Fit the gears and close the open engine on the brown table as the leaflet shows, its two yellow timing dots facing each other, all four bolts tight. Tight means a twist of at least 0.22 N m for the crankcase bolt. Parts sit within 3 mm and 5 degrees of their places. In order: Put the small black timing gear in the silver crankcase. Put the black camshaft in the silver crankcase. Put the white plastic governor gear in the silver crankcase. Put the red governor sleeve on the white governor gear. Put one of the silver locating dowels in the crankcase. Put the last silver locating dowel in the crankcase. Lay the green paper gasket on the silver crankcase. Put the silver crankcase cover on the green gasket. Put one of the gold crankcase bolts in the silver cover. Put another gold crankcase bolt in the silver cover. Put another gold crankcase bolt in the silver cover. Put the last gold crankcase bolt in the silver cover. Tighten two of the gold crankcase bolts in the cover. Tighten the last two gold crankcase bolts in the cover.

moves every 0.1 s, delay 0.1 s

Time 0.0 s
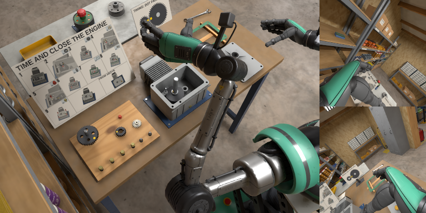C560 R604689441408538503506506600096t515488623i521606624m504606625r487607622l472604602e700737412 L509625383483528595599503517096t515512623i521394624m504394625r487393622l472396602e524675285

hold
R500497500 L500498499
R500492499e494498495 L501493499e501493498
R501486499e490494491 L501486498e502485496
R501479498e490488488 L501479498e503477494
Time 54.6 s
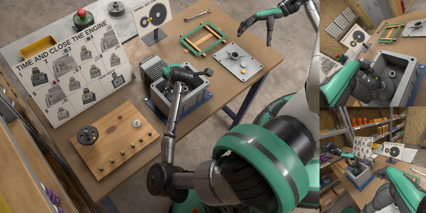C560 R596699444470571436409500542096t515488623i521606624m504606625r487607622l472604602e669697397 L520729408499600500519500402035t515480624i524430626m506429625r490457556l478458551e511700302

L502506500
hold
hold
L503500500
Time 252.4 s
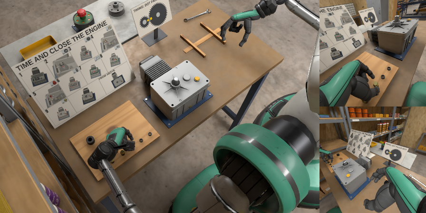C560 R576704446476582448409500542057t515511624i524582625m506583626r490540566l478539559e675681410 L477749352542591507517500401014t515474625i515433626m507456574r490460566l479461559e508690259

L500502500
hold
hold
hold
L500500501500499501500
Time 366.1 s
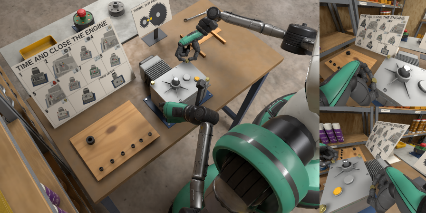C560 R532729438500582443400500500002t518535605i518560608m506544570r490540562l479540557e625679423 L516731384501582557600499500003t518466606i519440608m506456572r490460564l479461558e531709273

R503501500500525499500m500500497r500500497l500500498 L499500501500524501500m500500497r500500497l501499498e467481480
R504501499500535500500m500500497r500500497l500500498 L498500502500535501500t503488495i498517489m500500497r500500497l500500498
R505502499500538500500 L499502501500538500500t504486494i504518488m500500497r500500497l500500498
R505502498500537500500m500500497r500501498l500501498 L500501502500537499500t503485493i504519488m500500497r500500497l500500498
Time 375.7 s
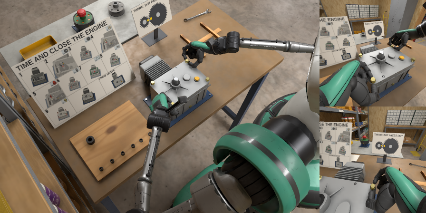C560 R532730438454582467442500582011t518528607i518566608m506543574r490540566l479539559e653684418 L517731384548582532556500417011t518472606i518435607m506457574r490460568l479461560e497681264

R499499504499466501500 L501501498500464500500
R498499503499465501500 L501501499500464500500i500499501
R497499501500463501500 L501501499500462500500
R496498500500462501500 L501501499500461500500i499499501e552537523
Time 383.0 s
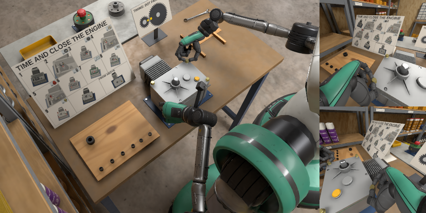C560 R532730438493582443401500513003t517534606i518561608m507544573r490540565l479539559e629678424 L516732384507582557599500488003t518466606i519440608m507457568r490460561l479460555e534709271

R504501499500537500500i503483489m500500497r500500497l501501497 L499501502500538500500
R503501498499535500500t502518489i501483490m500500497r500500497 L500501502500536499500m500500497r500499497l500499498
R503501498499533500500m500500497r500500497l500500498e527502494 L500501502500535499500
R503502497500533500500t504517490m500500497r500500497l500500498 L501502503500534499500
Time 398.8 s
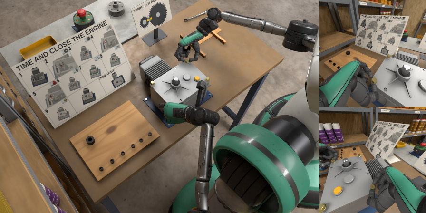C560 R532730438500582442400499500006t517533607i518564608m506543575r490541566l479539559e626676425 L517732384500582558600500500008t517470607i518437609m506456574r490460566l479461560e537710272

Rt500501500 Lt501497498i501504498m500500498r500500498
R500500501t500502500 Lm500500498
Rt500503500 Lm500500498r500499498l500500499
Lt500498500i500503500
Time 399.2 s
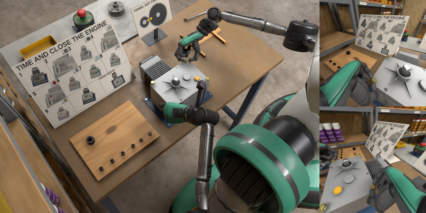C560 R532730438500582443400500500005t517534607i518565608m506543575r490541566l479539559e626676425 L517732384500582558600500500004t518467605i519440607m506456572r490460564l479460558e537710272

Rt500499499i500497499m500500499
Rt501505496i501492496m500500498r500500498l500500498
Rt502512492i503486493m500500497r500500497l500500497 Ll501500499
Rt502516490i503484491m500500497l501500497
Rm500500497r500500497l501501497
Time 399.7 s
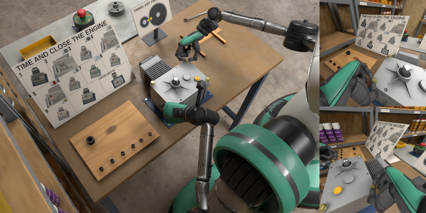C560 R532730438500582443400500500001t518536605i519561606m506543572r490540563l479539557e626676425 L516732384500582558600500500003t518466605i518440607m506456571r490459563l479460557e537710272

R500500500500506499500t501516491m500500497r500500497 L500501501500507500500
R501500499500520499500t502516491i499484491m500500497l500500498 L499501501500520500500
R502501499501532500500m500500497r500500497l500500498 L499502501500532500500e456476476
R503501499501537500500m500500497l500500498 L499501502500537500500
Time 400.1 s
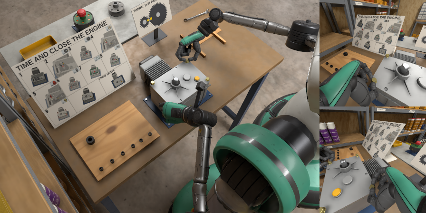C560 R532730438494582443401501511000t518537605i522560607m506543568r490540561l479540554e631677425 L516732384507582557599500489002t518466605i518440607m506456571r490459563l479460557e533709269

R503502500500536500500 L499501503500537499500t500498500i501504500
R503502500499533501500t503516489m500500497r499501498l500501498e530495499 L500501503500534499500
R503503499500531501500e522503495 L501502503500532499500
R502503498500530500500 L502502503500531500500
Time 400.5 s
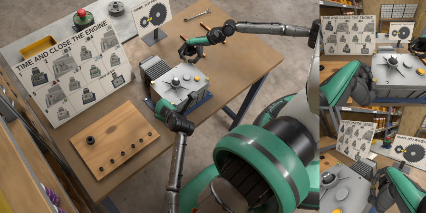C560 R532730438468582453418500557000t517537606i520560607m506543565r490541558l479540552e648674426 L516732384533582547582500443002t518465605i519441607m506456571r490459563l479460557e512695262

R502503498499531500500t504516490m500501499r500501499l500501499 L502502503500531500500
R502503498499532500500 L502503502499532500500
R501503498500533500500 L502503502499533499500
R501502498500534499500m500501500r500501499 L501503502499534500500
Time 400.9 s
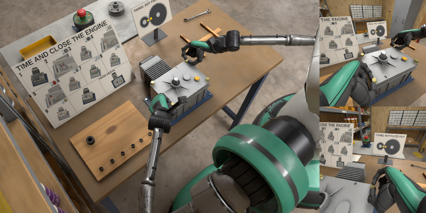C560 R532730438451582471449500586000t518537606i520560607m506544563r490542556l478542551e653681421 L516731384550582529551500414002t518465605i519441607m506456571r490459563l479460557e497682265

R501502498500536499500 L501503503500536500500
R500502498500538500500 L502503503500538500500
R500502498501538500500e465525479 L503503502500539499500
R499502499501538499500 L503503502500539499500
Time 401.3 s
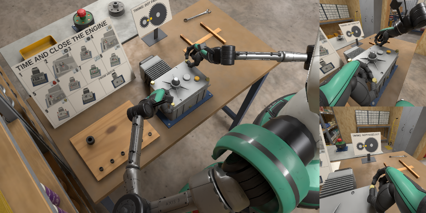C560 R532730438442582497496500600001t518537606i520560607m506545563r490543556l478542550e646693412 L516731385557582502505499400002t518466605i519441607m506456571r490459563l479460557e492680276

R499502499500538499500 L504502502500539500500
R499502499500533500500t502511494i501490494 L506503502499534500500i500502499r500499501
R499501500500519499500t501502499i500498499 L505503501499520499500t500501500i500501499
R500501501500507499500t500499500i499501500 L504503499499508499500t500501500i500500499
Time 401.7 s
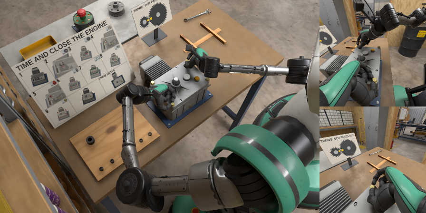C560 R532730438448581526545500590001t518537606i521560607m506545563r490543556l478542550e630701403 L516731385551582475456501410001t518464605i519440608m506456571r491460561l479460556e493683295

Rt500498500i499502500 Lt500503501i500499500
Rt500497501i500503500 Lt500503501i500498500
Rt500497502i500503500 L502503499498501500500t500504501i500497500
Rt500495501i500503500 Lt500504501i500496500
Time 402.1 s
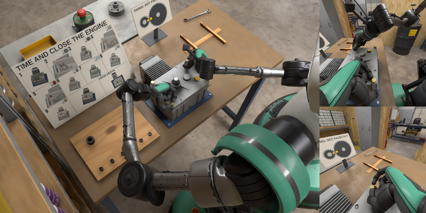C560 R532730439450582529550500587005t518534606i520562607m506545563r490543556l478542550e628701402 L516731385550582473451501413005t518467606i519439608m506456571r491460562l479461556e493683297

Rt500497501 Lt500502500
Rt500497500i499502500m500499505r500500503l500499503 Lt500501499
Rt499498499i498501500m500500506r500499504
Rm500500506r500498507l501498506 Ll500500501
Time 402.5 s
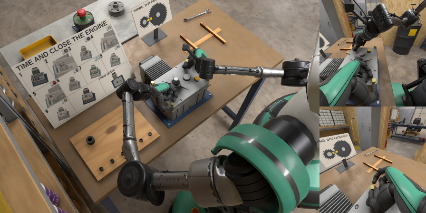C560 R532730439450582529550500587010t518530607i519565607m506544566r490542558l478541552e628701402 L516731385550582472451501413009t518470606i519436608m506456571r491460562l479461556e493683297

Rm500500506r500499504l500499503
Ri499500500m500499505r500500503 Lr499500501
Rr500500502l500500502
Rr500500502
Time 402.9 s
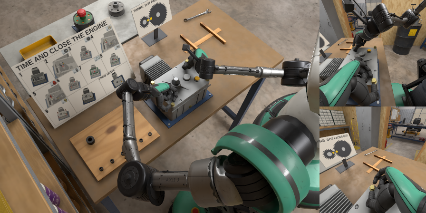C560 R532730439450582529550500587011t517529606i518565607m506544573r490541563l478540556e628701402 L516731385550582472451501413009t518470605i519435608m506456571r491460562l479461557e493683297

R500500500500499500500r500500502 Lr500500501
R500500501499488500500l500500502e516495509
R501501502499474500500r500499501
R503500503500465500500r500499501l501500501 Ll500499500
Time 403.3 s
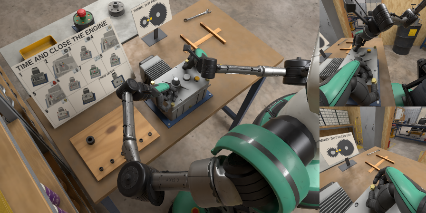C560 R531730439448582523541500591011t517529606i517565607m506543574r490541565l478539559e630700403 L516731385550582472450501413009t518470605i519435608m506456571r490460562l479461557e493683297

R503500503500463500500e544480522
R502500503499462500500
R500500503499462500500
R500500502499462501500t500499501 Lr501499500
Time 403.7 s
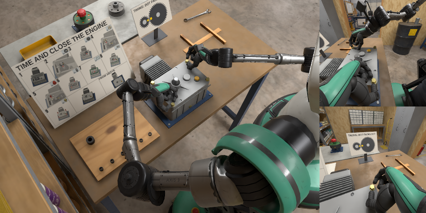C560 R532730438444583491484500599010t518529606i518565607m506543574r490540566l479540559e648691414 L516731385549582472450501413009t518470605i519435608m506456571r490460562l479460556e493683297

R500500502499462501500
R501500503499464501500i500500501
R500500504499466500500
R500500504500469500500t499499500
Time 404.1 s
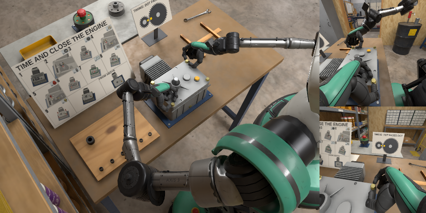C560 R532730437453582467443501582011t518528607i518565607m506543574r490540566l479540559e652682420 L516731385549582472450501413009t518470605i519435608m506456571r491459562l479460557e493683297

R499500504500470501500 Ll500501501
R499501504500470501500t499500500 Lr499500500
R498501503499467500500i499501500
R497500502499464500500
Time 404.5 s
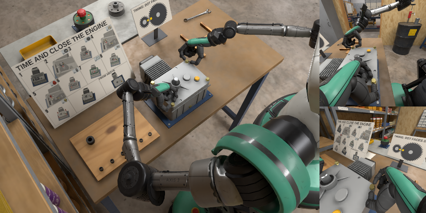C560 R532730438474582449411501546011t518528606i517565608m506544574r490540566l479540559e645675426 L516731385549582472450501413009t518470605i519435608m506456571r490459562l479461557e493683297

R497500501499462500500
R497499500500464501500t499502500i500498500 Ll500500499
R498499499500475501500t500505500i500499500
Ri500500501
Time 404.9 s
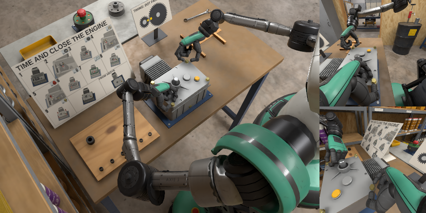C560 R532730438499582443400500502009t517530607i517565608m506544574r490540566l479540559e627676425 L516731385550582472450501413009t518470605i519435608m506456571r490460562l479461557e493683297

Ri500501500 Ll501499500
R500500501500501500500
R500500501500509500500t500501500e515499503
R501500500500518500500t500501500
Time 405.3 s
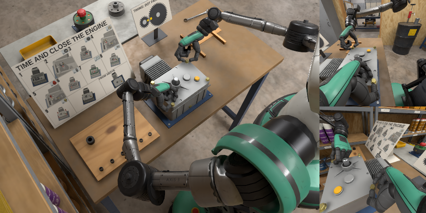C560 R532730438499582442400500501006t517533607i518566608m506544574r490540566l479540559e626676425 L516731385549582472450501413009t518470605i519435608m506456571r490460562l479460556e493683297

R503501500501524499500t500502500 Lr501500500
R502500499500524500500t500496500
R501500499500516501500t500492501
Rt500494500
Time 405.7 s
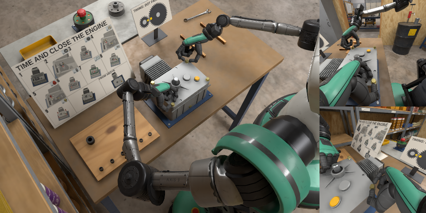C560 R532730438482582446405500531007t517532606i517566608m506544574r490540566l479540559e639676426 L517731385549582472450501413009t518470605i519435608m506456571r491460562l480460556e493683297

R499500500500501500500
Ll499501500
Lr499500501
hold
hold
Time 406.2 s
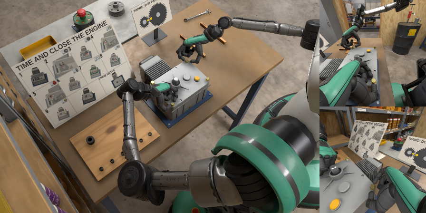C560 R532730438481582446406500534012t517528607i517566608m506544574r490540566l479540559e641676426 L516731385549582472450501413009t518470605i519435608m506456571r490460562l478461556e493683297

hold
R500500501500508500500 L500503498498493499500
R501500501500516500500 L500502497498486499500l500500501
R502500500500520500500 L499502496498481500500
R501500498500520500500 L499503496499481500500
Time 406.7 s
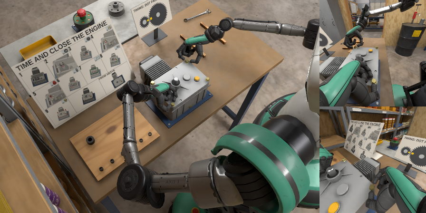C560 R532730438475582448410500543012t517528606i517566608m506544574r490540566l479540559e644675426 L517731385552582476458500409009t518470605i519435608m506456571r490460563l478461557e493683294

R500500498500520500500 L499503497499481499500r501499499l501500500
R500500499500520500500 L500503497499481499500
R500500499500520500500 L500503497499481499500
R500500499500520500500 L500504497499481499500
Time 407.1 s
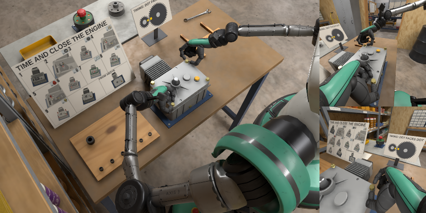C560 R532730438462582457425500567012t517528606i517566608m506544574r490540566l479540559e650673426 L517731385557582490483500401009t518470605i519435608m506456571r491459562l479461557e493682283

R500500498500520500500 L500503497499481499500r500501499
R500500499500519500500 L500502498499481500500r500501500
R500500500500512500500 L500502498499481500500
R499500501500505500500 L501502498499481500500
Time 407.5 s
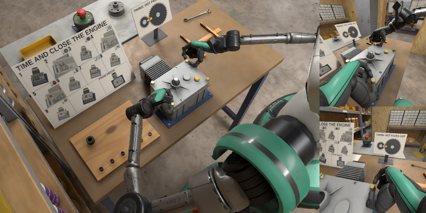C560 R532730438451582470448500586012t517528606i517566608m506544574r490540566l479540559e653679422 L516731384557582507512500401009t518470605i519436607m506456571r491460562l479461557e493680273

R499500501 L501502498499481500500
L501502498499481500500
L501502497500481500500
L501502497500481500500i499499501e506503488
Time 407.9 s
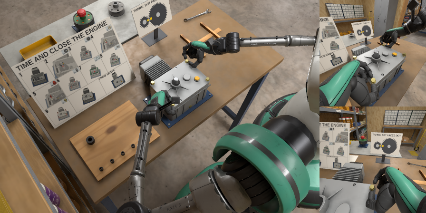C560 R532730438450582471450500587012t517528606i517566608m506544574r490540566l479540559e653679422 L517731384554582521537499407009t518470605i519436607m506456571r491460562l479461557e494678267

L501502498500481500500
L501502499499481500500i499499501
L501502498499481500500
L501502498499482500500
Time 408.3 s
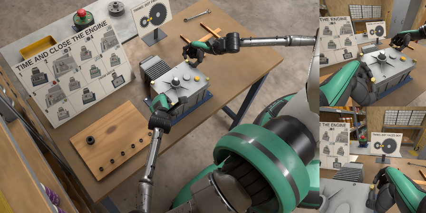C560 R532730438450582471450500586012t517528606i517566608m506544574r490540566l479540559e653679422 L517731384548581533557500418009t518470605i518436607m506456571r491460562l479461557e497681264

L500502499500487500500i499499501
hold
hold
hold
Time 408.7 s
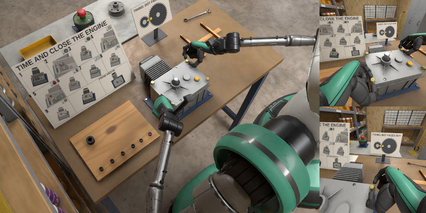C560 R532730438450582471450500586012t517528606i517566608m506544574r490540566l479540559e653679422 L517731384541581541570500429009t518470605i518436607m506456571r491460562l479461557e502686263

hold
Li500498501
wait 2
R499500500500493500500 L499502499499495500500
R499500500500485500500e497484510 L498502498499489500500
R499500502500481500500 L498502498499486500500
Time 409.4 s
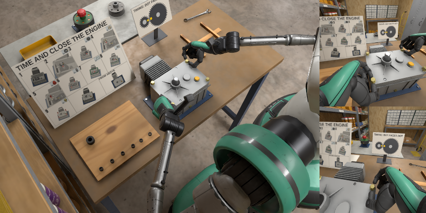C560 R532730438452582468445500583012t517528606i517566608m506544574r490540566l479540559e653679423 L517731384540581542573500432009t518470605i519435607m506456571r491460562l479461557e502687262

R500500502500482500500 L499501499499487500500
R499499501500489500500 L499501499500491500500
R500499501 L499501499500496500500
R500500500500499500500
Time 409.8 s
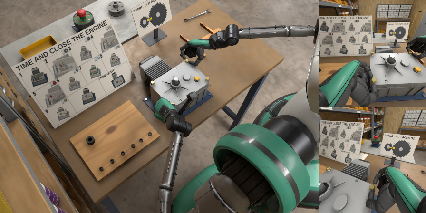C560 R532730438460582459429500571012t518528606i517566608m506544574r490540566l479540559e651672426 L516731384533581548582500443010t518470605i519435607m506456571r491460562l479461557e508692262

R500500500t500503500i500497500 Lt500498501i499502501m500500503r499500504l500500503
Rt500505500i500495500 Lt500496501i500504500
Ri501495500 L499502500i500505500m500500503l500500502
Ri501495500 Lt500497500i500505500
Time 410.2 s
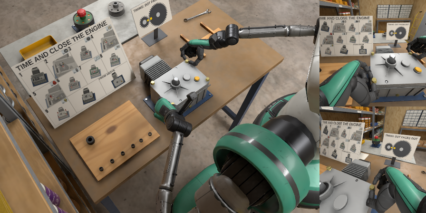C560 R532730438460582459429500570007t517531606i518563608m506544574r490540566l479540559e651672427 L516731384533582547582500443006t518468606i518437608m506456573r490460565l479461560e508692262

Ri501495500 Li500504500
Rt500501500i500499500 Li500504500
Rt500502500i500500499 Lt500503500i500500501
Rt500504500 Lt500495497i501506497m500500498r500500499l500500499
Rt501502498i501495498 Lt501488493i502512493m500500497r500500497l500500497
Rt501502498i501494498m500500499r500500498l500500499 Lt502483490i503516490m500500497l501500497
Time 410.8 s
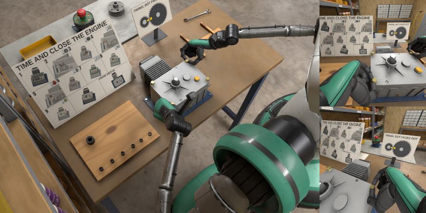C560 R532730438460582459429500570003t517535607i518561608m506544574r490540566l479540559e651672427 L516732384533582547582500443001t518465605i519442607m506456573r490460565l479461559e508692262

R500500500500501500500i501493498m500500497l500500498 Lt502484491m500500497r500500497
R500500499500505500500t500502499i500496499r500500498 L501501500499505500500t502483491i503517490m500500497r500500497l501499497
R500500498500510500500t500503499i500495498m500500498r500501498l500500498 L501501500499510500500i503517490m500500497
R501501498500513500500t500504498 L501501501500513500500m500500497r500500497l500500498
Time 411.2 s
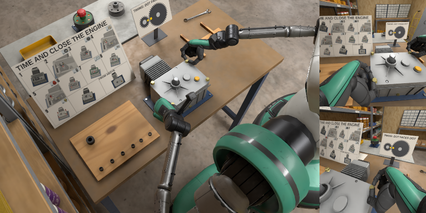C560 R532730438458582461432500573002t518534606i518559608m506544571r490540564l479540557e651672426 L516732384535582545580499440001t518465606i519441607m506456569r490460561l479460555e507691262

R501501498500514500500t501505498i501494497m500500499r500501498 L501501501500514500500i503518489m500500497r500499497l500500498
R501501498500513500500t501506498i501493497m500500498l500500499 L501502501500514500500
R501501498500513500500t501506497i501492496 L501502501500514500500t501483489m500500497r500499498l500499498
R500501498500514500500t501507497r500500499 L501502501500514500500
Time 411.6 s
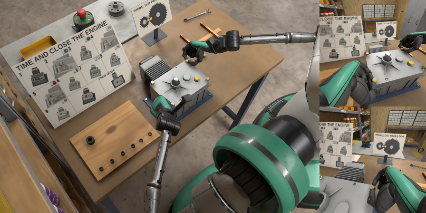C560 R532730438451582471449500586001t517535606i518559608m506544569r490541562l478540556e653678423 L516731384544582537565500424001t518465606i518442607m506456565r490459558l479460553e500684263

R500501498500514500500 L502502501500514500500
R500501498500514500500t501508496i502491495m500500499l500501499e497510494 L502502500500514500500m500499499r499499499l500499499
R500501498500514500500 L502502500499514500500
R500501498500514500500t501510496i502489495m500500499r499501499 L502502500499514500500
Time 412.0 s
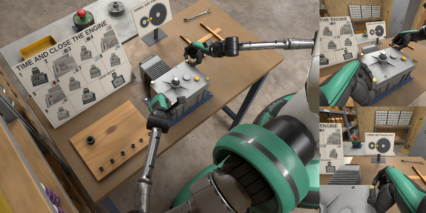C560 R532730439446582481466500594001t517535606i519558608m506544568r490541561l478540555e652682420 L516731384550582528550500413001t518465606i518442607m506456563r490458556l478459551e495678266

R500500498500513500500 L502502500500514500500
R500501498500513500500t502511495i502488494m500500499r500500498l501500499 L502502500500514500500
R500501498500514500500 L502502500499513500500
R499501498500514500500t502512494i503487492m500501499r500500499 L502502500499514500500
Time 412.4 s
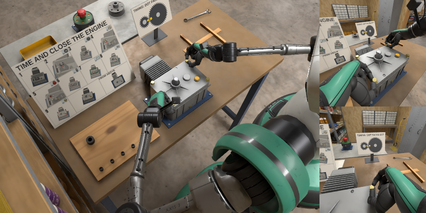C560 R532730439444582490482500598001t517535606i518558609m506544567r490541560l479541554e650686418 L516731384554582520535500406001t518464606i518442607m506455563r490458556l478458551e492676268

R499501498500514500500 L502502500500514500500
R499501498500514500500t502513493m500500499r500501499l500500499 L502502500500514500500
R499501498500513500500t502514492i503486491m500500499 L502502500500513500500
R499501499500508500500 L503502499500509500500
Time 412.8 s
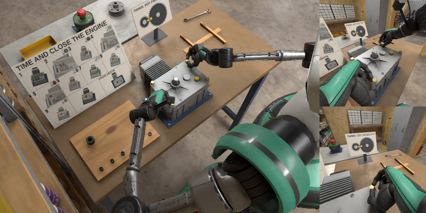C560 R532730439442582502503500600001t517535606i518558608m506544566r490542559l479541553e645691415 L515731385557582508515500401001t518464606i518442607m506455563r490458556l478458551e491677273

R499501499t502515492i503485490m500500499r500500499
hold
Rt502516491i503484489m500500499l500501499 L503502498499501500500
hold
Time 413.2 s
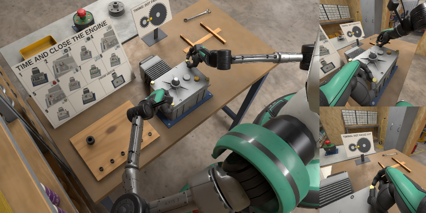C560 R532730439442582503506500600001t517535606i519558608m506544565r490542558l478541553e644692414 L515731385557582507512500401001t518464606i518442607m506455563r490458556l478458551e491678274

Rt503517490i504483488m500501499r500501499
hold
R500500500t503518489i504482487m500500499r499501499l500500499 L500500500500500500500
hold
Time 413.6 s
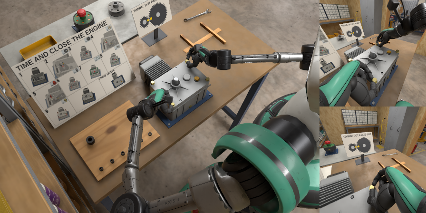C560 R532730439442582503506500600002t517535606i518558608m506545564r490543557l478542552e644692414 L515731385557582506512499401001t518464606i518442607m506455563r490458556l478458551e491678274

hold
L500500499
Rt501511494i502488493 Lt501489494i502511494
Rt500502499i500498499 Lt500498499i500502499
Rt500499500i500501500 Lt500501500i500499500
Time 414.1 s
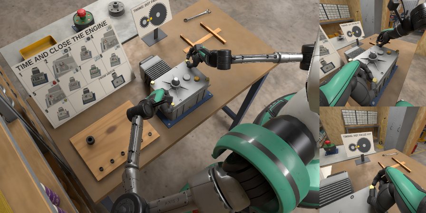C560 R532730439442582503506500600002t518535606i518558608m506545563r489543557l478541551e644692414 L515731385557582507512500401001t518464606i518442608m506455563r490458556l478458551e491678274

Rt500498500i500502500 Lt500502500i500498500
Rt500497500i500503500 Lt500503501i500498500
Rt500497500i500503500 Lt500504500i499497500
Rt500495500i499506500m500499503r500499502l501499502 Lt500507501i499494500m500501503r500500502l500501501
